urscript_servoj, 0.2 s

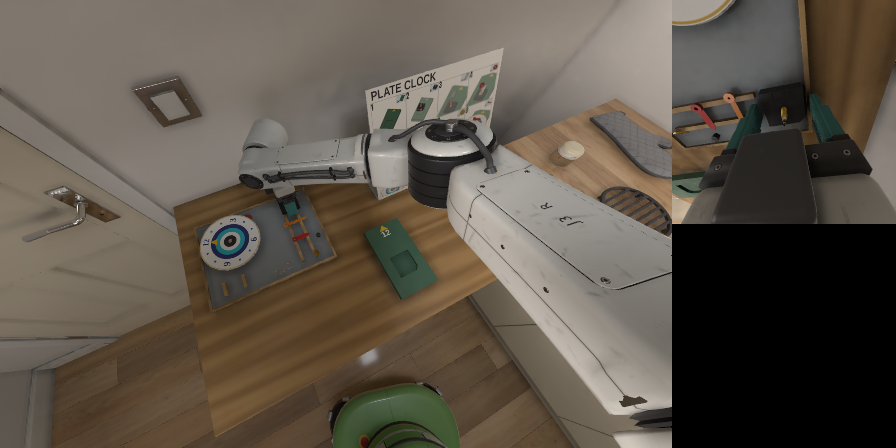R joints 6 70 -102 72 74 -73 -33, 874 264 29, 0 0 -100, 97 25 0, 70. Torso joints 597. Base. Head -10 64. Camera 503 184 597, 43 -8 -90, -17 -98 0
servoj([0.0979, 1.2155, -1.7852, 1.2540, 1.2835, -1.2667, -0.5826])
rq_move(65)
set_torso([0.597])
set_base([0.000, 0.000, 0.0000])
set_head([-0.1747, 1.1187])

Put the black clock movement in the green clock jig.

servoj([0.0975, 1.2163, -1.7845, 1.2536, 1.2846, -1.2677, -0.5832])
rq_move(174)
set_base([0.000, 0.000, -0.0002])
